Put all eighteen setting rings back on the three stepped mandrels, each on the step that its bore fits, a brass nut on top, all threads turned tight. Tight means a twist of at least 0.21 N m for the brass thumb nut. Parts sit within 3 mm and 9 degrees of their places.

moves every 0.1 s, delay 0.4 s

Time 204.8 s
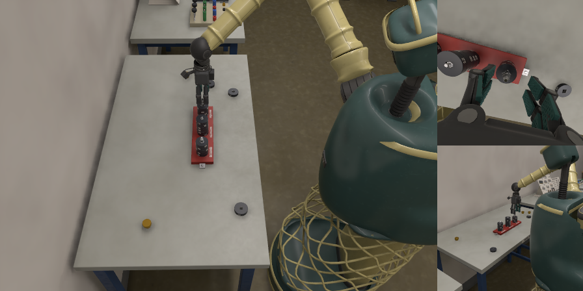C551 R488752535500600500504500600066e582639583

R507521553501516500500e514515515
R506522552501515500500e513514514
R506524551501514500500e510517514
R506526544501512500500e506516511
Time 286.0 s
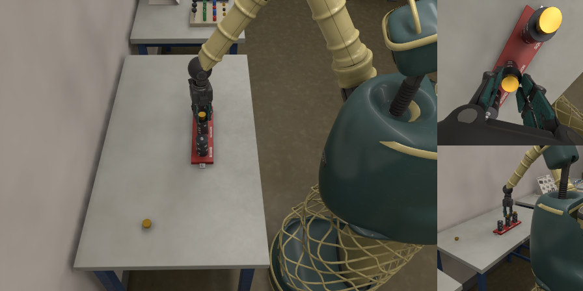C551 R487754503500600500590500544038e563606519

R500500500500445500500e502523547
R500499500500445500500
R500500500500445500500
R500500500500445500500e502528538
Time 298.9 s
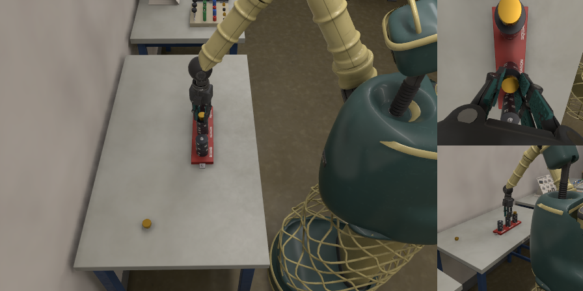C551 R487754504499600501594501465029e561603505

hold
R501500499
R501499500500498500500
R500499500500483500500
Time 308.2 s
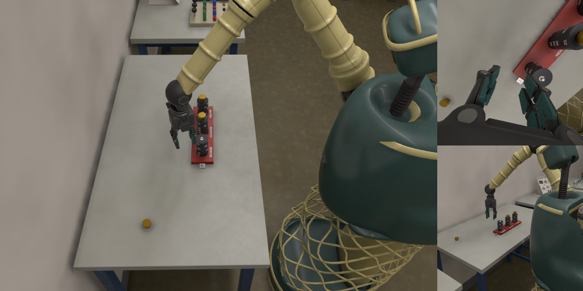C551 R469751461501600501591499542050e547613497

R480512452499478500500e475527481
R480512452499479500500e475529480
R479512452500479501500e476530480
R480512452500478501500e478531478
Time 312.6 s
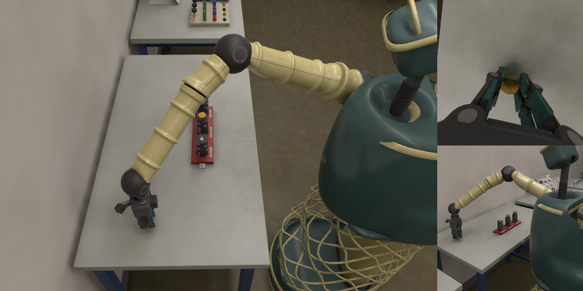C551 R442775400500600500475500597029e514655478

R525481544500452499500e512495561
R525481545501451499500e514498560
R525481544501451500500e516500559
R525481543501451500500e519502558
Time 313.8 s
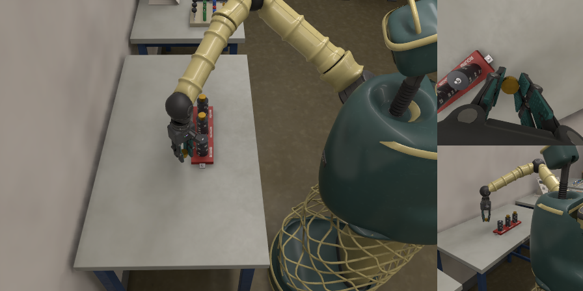C551 R475749455499600500434499425029e537652553

R513501522501459499500e514515523
R506502510501478499500e506509511
hold
hold
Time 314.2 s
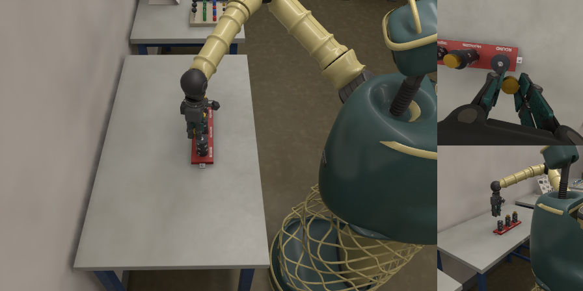C551 R485742472499600500502500400029e549658573

R500512497500494500500
R500524496500487500500
R500528497500484500500
R500523499500484500500
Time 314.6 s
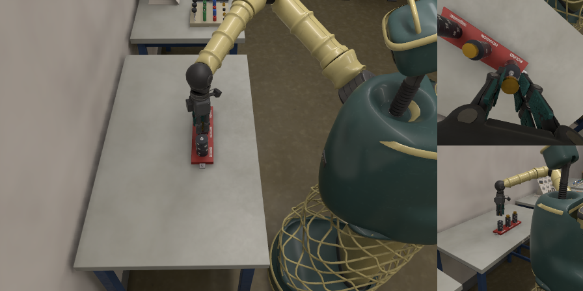C551 R487743476500600500530500405029e550660575

R501516499500488501500e496512503
R501509499500496501500
R501505500500518500500
R500503500500541500500e501492497
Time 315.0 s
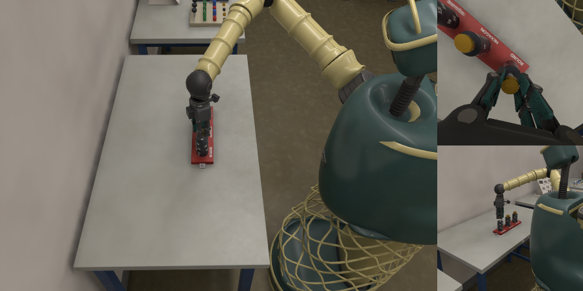C551 R487752475501600500547500412029e547665575

R500503500500552500500
R500503499499554499500e501488494
R500503499499554499500e501489494
R500503499499554500500
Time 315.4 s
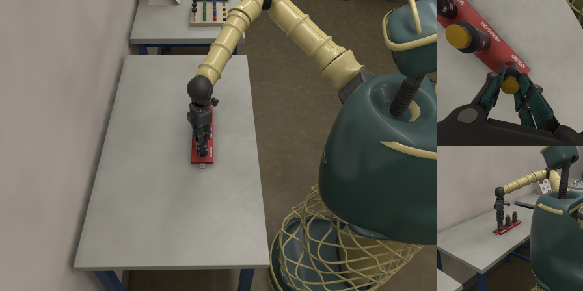C551 R488755475500600500537500407029e547665574

R500503499500554500500e501487493
R500503499500554500500
R500503499499554500500e501486491
R500503499499554500500
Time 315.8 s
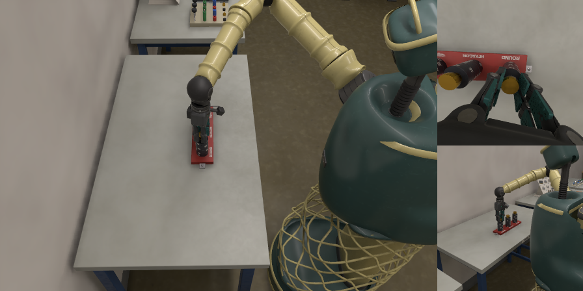C551 R488755475500600500460500409029e547658571

R500503499499554500500e502485490
R500503499500554499500
R500503498500554499500e501483487
R500503498500554500500
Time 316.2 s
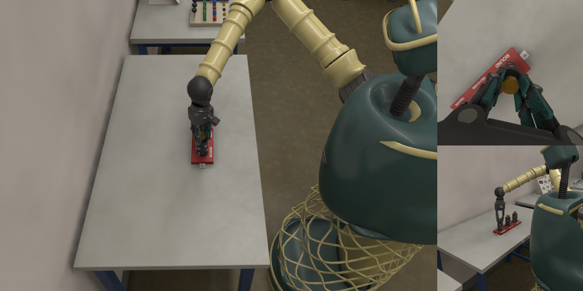C551 R488755475500600500406500465029e548652568

R500503498499555500500e502481485
R500503498499555500500
R500503498500556499500e502479481
R500503498500557499500
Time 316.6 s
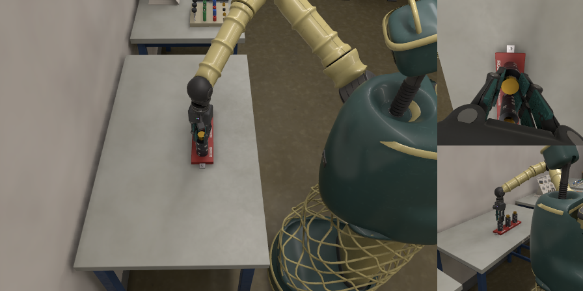C551 R487755476500600500409500542029e550644562

R500503497499557499500e503476476
R501502497499557500500e503476474
R501501497500557500500
R501500497500556499500e505474467
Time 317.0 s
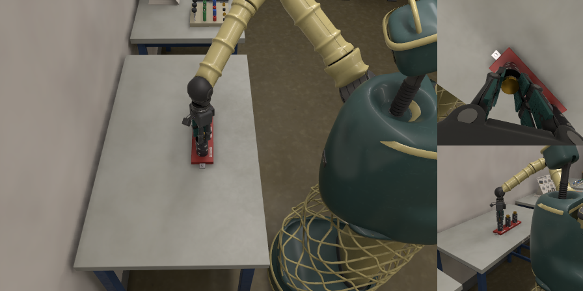C551 R487755476500600501469499595029e551634554

R501499497499556499500
R501498497499557500500e507474462
R501498496500557500500
R501497496500556500500e507476456
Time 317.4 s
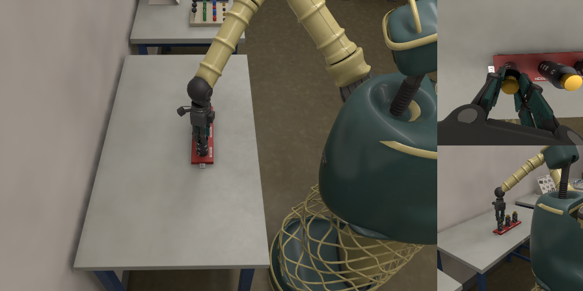C551 R487755476500600501550500587029e553623542

R501496496500548500500e506481462
R501496496500527499500e504489478
R501496496500509500500e502496492
R501496496500502500500e502499499
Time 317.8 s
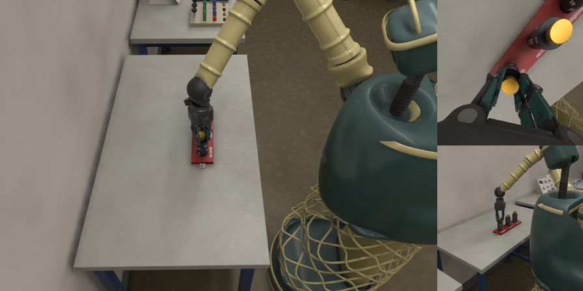C551 R487755476500600500598500522029e556613525

Re501499500
hold
hold
R501496496500500500510
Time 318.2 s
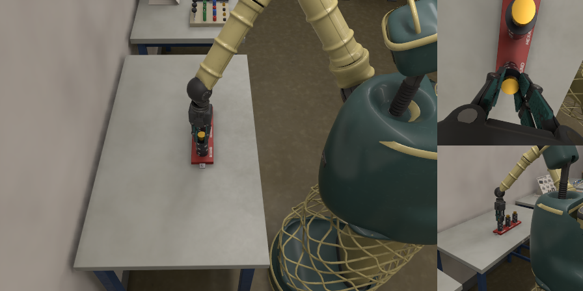C551 R487755476500600500599500488029e556610519

hold
hold
R500500500
R500501501499492500500
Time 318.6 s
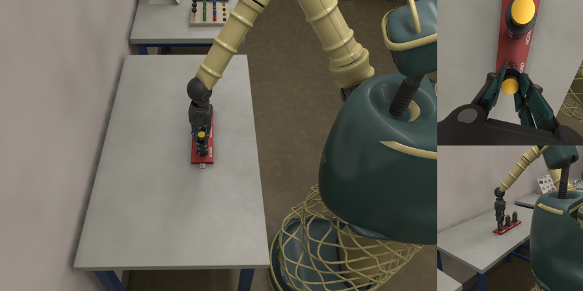C551 R487755476500600501599500488029e556610519

R500500500500471500500
R500499500500452500500e495519540
R500500501500445500500e493525547
R499500502500445500500
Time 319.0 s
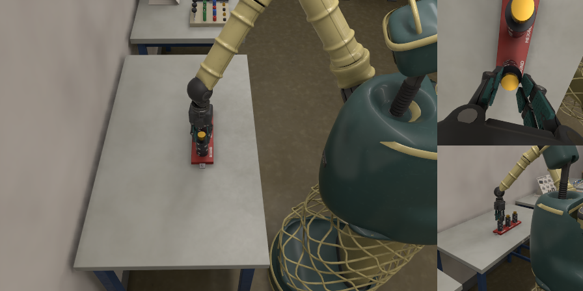C551 R487754475500600500599500489039e557610520

R500500501500445500500e494527540
R500499499500445500500
R500500500500445500500e495528534
R500500500500444500500
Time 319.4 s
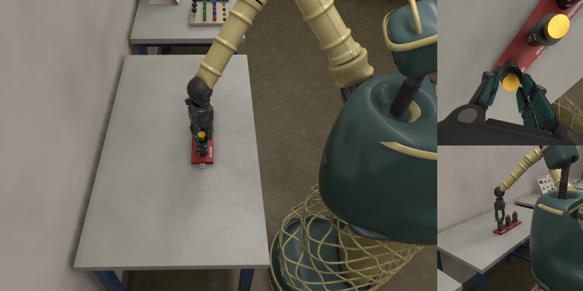C551 R488754475500600500583500556039e554619537

R500500500500444500500e495527528
R500500500500445501500
R500501500500445501500e496526523
R500500500500445500500
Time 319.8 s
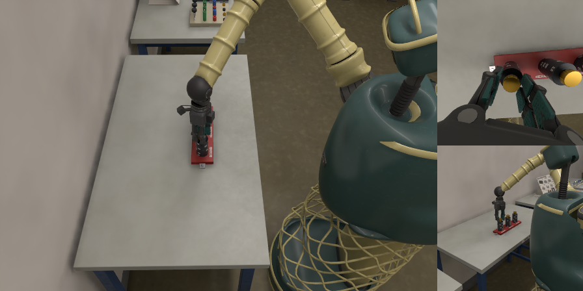C551 R487754475500600500515500599039e552631552

R500500500500446500500e496523517
R500500500500447500500
R501500500500447500500e496521514
R500499500500447500500
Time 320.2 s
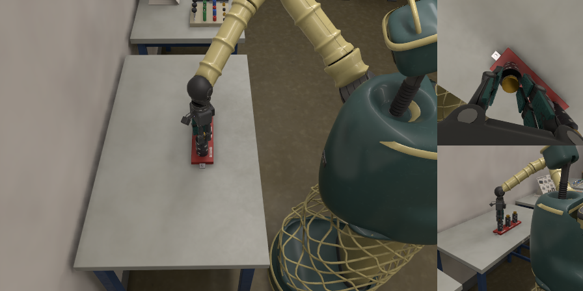C551 R488754475500600500437500577039e550642561

R500501500500447501500e497519511
R500501500500447501500e498519511
R500500500501447500500
R500499500500448500500e497516507
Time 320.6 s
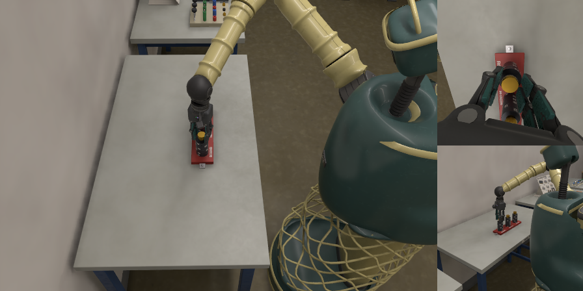C551 R488754475500600500400500508039e549650567

R500499499500447500500
R501501500500447500500e498516508
R500500500500447501500
R500500500500447500500e498515507
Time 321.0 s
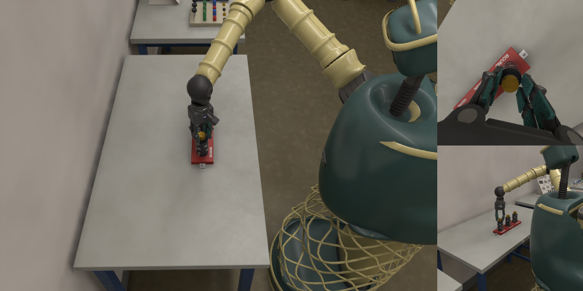C551 R487754476500600501424500435039e548657571

R500499500500447500500
R500501500500448500500e498514506
R500500500500461501500
R500500499500482500500
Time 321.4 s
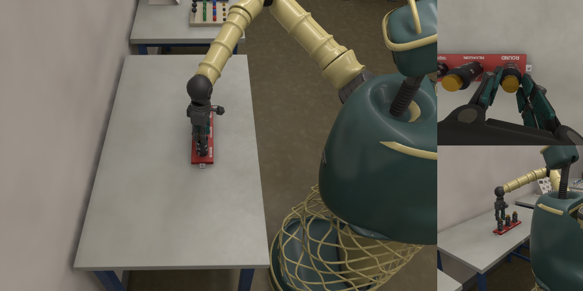C551 R487754476500600500494500400039e547663574

hold
hold
R500500500500500500480
hold
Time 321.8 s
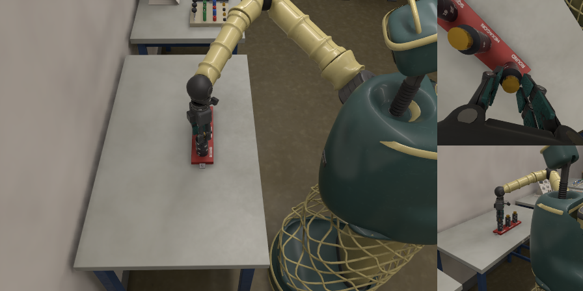C551 R487754476500600500555500416039e547667576

hold
hold
hold
R500500501500514501500
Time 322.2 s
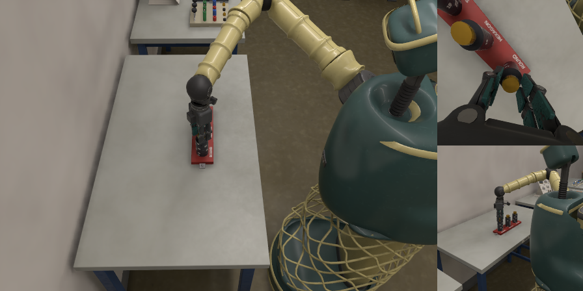C551 R488754475500600500556500417030e547667576

R500500500500536500500e502493498
R500500500500550500500
R500500500500553500500e502488495
R500500500500553500500
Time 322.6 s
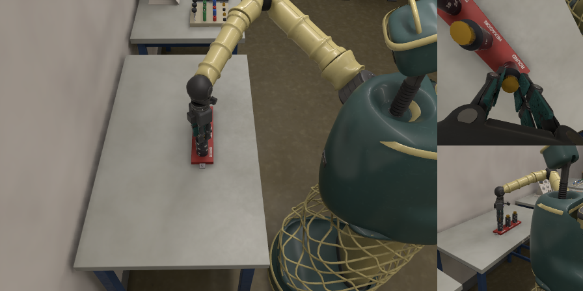C551 R488754475500600500549500413029e547667576

R500500500500554499500e501488494
R500500500500553499500
R500500500500553500500e502486493
R500500500500553500500
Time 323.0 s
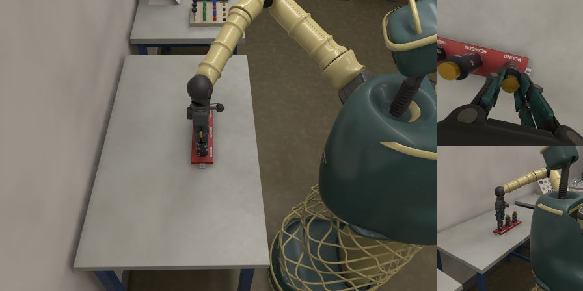C551 R488754475500600500476500403029e548661573

R500500500500553500500e502485492
R500500500500553500500
R500500500500553499500e502483490
R500500500500553499500
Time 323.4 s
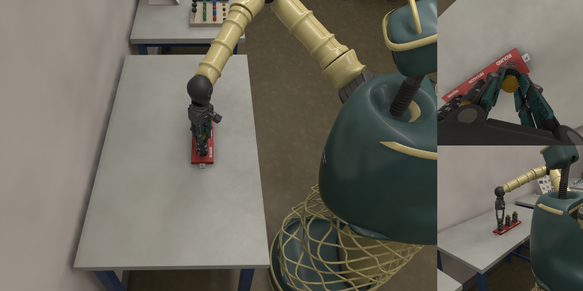C551 R488754475500600500414500450029e548655570

R500500500500553500500e503481487
R500500499500553500500
R500500499500554499500e503480484
R500500499500555499500e503480483
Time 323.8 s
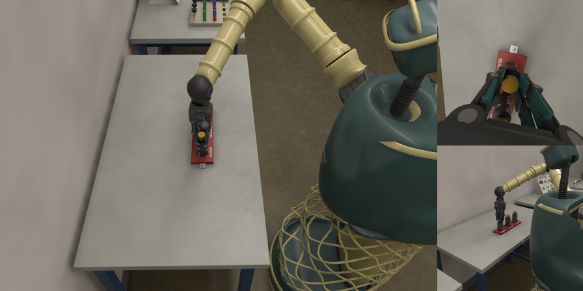C551 R488754475500600500404500526029e549648566

R500500499500555499500
R500500499500556499500e503476478
R500500499500556499500
R500500498500556500500e504475474
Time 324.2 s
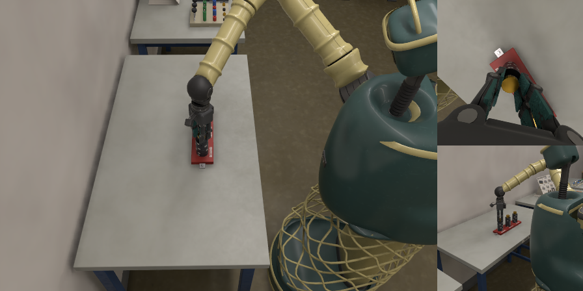C551 R487754476500600500453500588029e551639559

R501500498500555500500
R501500498500555499500e505474468
R501501498500556499500
R501501498500556500500e505475462
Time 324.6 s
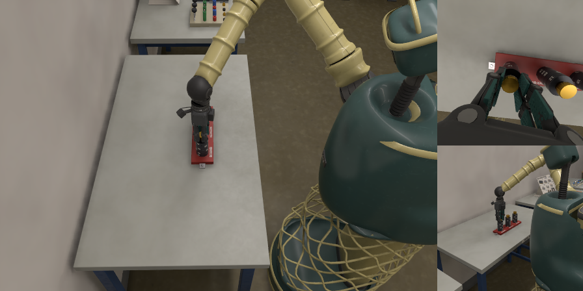C551 R487754476500600500534500594029e553628549

R501501497500555500500
R501501497500553499500e505479458
R501501497500534500500
R501501497500513500500
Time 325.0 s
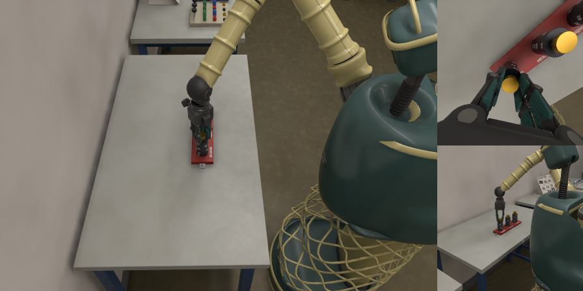C551 R487754476500600500592500538029e555617534

hold
hold
R501501497500499500510
R501501497500499500509
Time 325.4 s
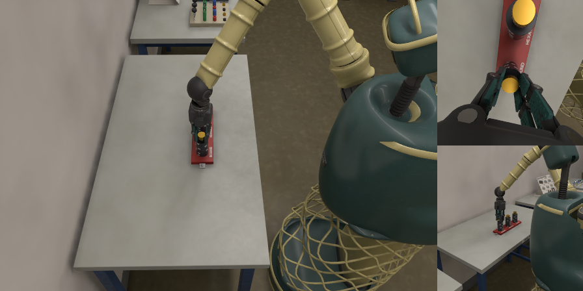C551 R487754476500600500599501487029e557611522

hold
hold
R500499500500489500500
R500499500500467500500e496514530
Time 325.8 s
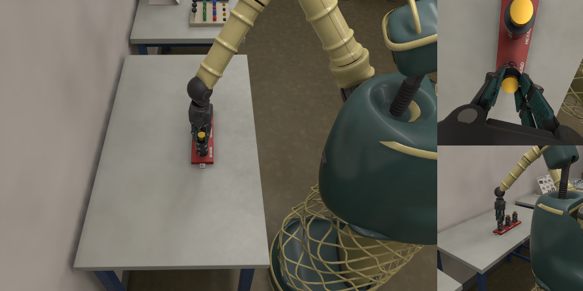C551 R487755475500600501599501487039e556611521

R500500501500451500500
R499501502500446500500e493526545
R500500500500445500500
R500499499500444500500e494528538
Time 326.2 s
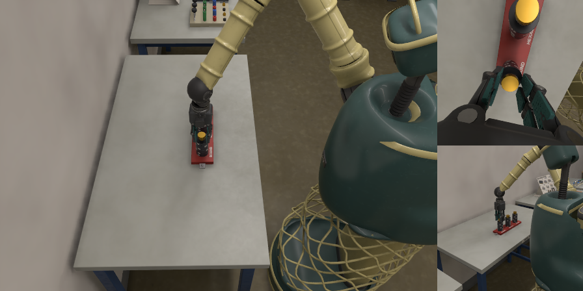C551 R488754475500600501600500509038e556613526

R500500500500444500500
R500500501500445500500e495528532
R500500500500445500500
R500500500500445500500e495527526
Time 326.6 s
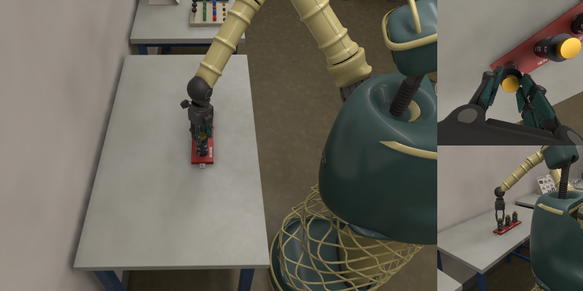C551 R488754475500600500560500580038e553624544

R500500499500445500500
R500500500500444500500e496524520
R500500500500445501500e496524519
R500500500500446501500
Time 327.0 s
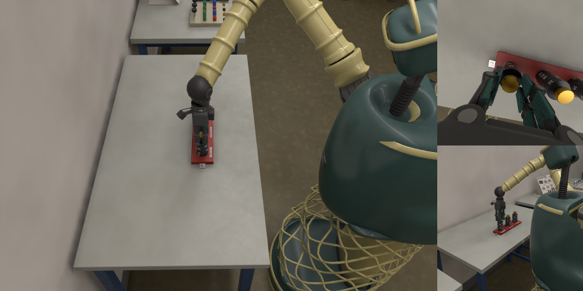C551 R487754476500600500482500598038e551636556

R500500499500447500500e497520514
R500500499500447500500
R500501500500447500500e497520512
R500500500500447500500
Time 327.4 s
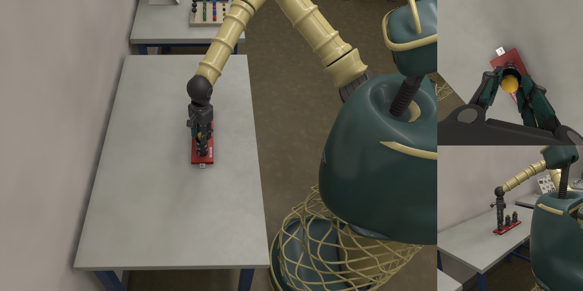C551 R487754476500600500415500553038e550645564

R501500500500447500500e497517510
R500500499500447501500e498517510
R500500500500447501500
R500500500500447500500e498515507
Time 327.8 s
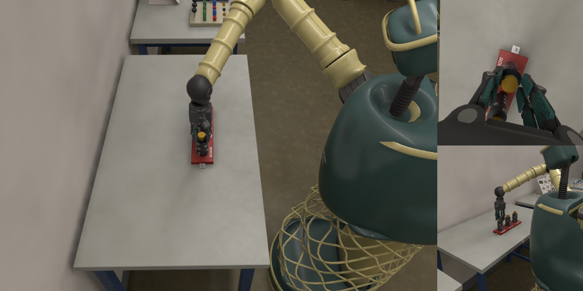C551 R487755476500600500403500477038e548653569

R500499500501447500500
R500500500500447500500e498515507
R500500499500447501500
R500501500500447501500e498514506
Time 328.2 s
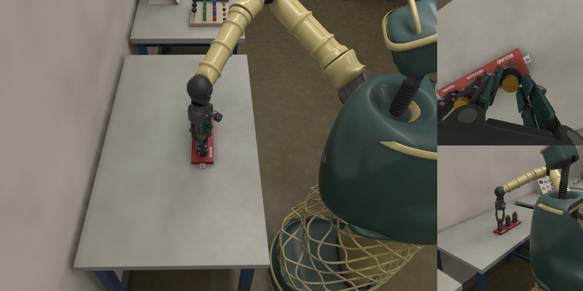C551 R487754476500600500448500414038e548660573

R501500500500448500500
R500500500500463500500e499510504
R500500500500484500500
hold
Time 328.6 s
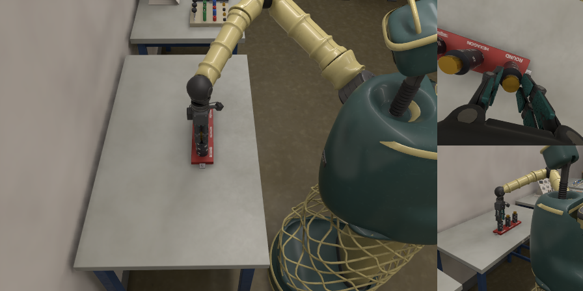C551 R487755476500600500525500403038e547666575

hold
R500499499500501500481
hold
hold
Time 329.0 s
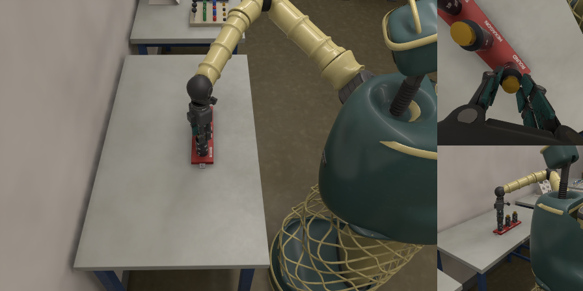C551 R487755476500600500556500417038e547668576

hold
hold
R499500500500516500500
R499500500500537500500e501492497
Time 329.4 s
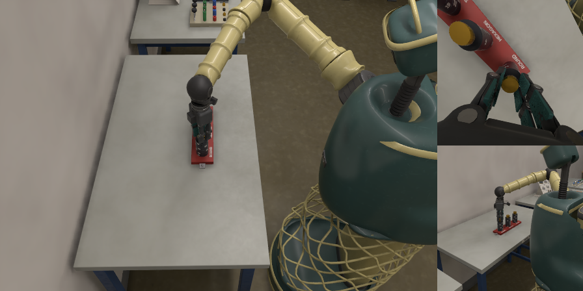C551 R488755475500600500555500417029e547668576

R499500500500550500500
R499500500500553500500e502488495
R499500500500554500500
R499500500500554500500e502488495
R499500500500554500500
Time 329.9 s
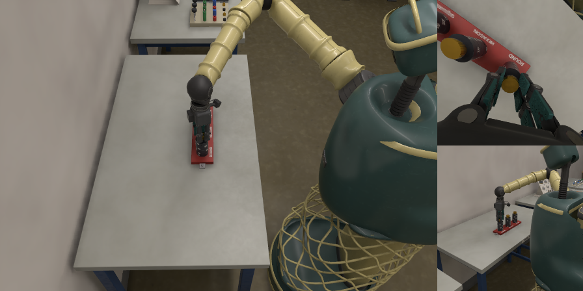C551 R488755475500600500514500401029e547665575

R499500500500554499500e502486494
R499500500500554499500
R499500500500554500500e502484492
R500500500500554500500
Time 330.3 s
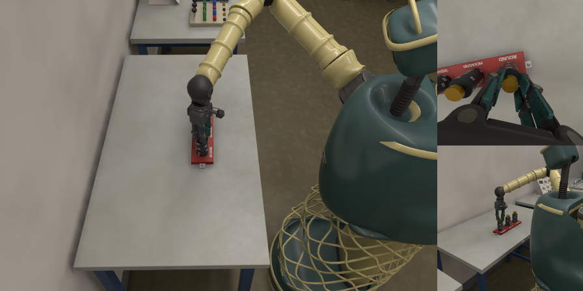C551 R488755475500600500439500421029e548659572

R500500500500554500500e503483490
R500500500500553499500
R500500500500553499500e502482487
R500500500500553499500
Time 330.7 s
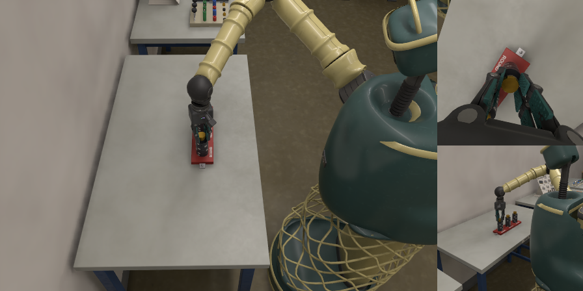C551 R488755475500600500401500489029e549653569

R500500500500554499500e502480484
R500500499500555499500e502480483
R500500499500556499500
R500500499500556499500e503476478
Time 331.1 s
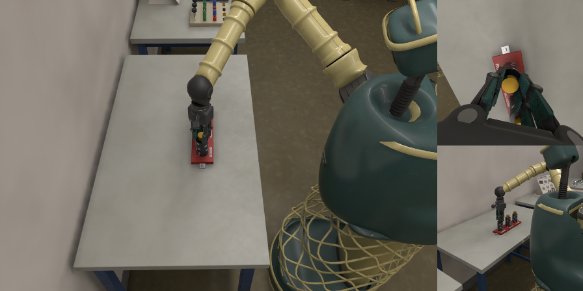C551 R487755475499600500423500563029e550644564

R501500499500555499500e504477478
R501501499500555499500e504476474
R501501498500556499500e504475471
R501501498500556499500
